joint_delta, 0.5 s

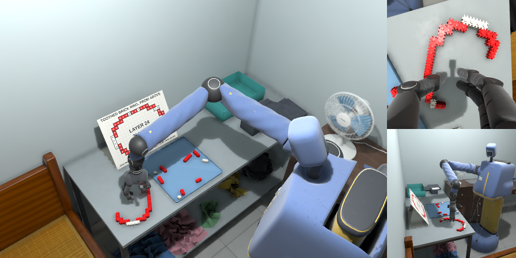R joints 103 1 -110 86 -68 12 118, 771 203 836, 5 6 -100, 54 84 7, 23, tips 0 -24 176, 15 22 179, -15 22 178. Torso joints 595. Base. Camera -61 921 2320, 41 -59 -69, -80 -60 3

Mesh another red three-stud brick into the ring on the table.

R517642485629540473391501t500500500i500500500m500500500 T501 B500500500
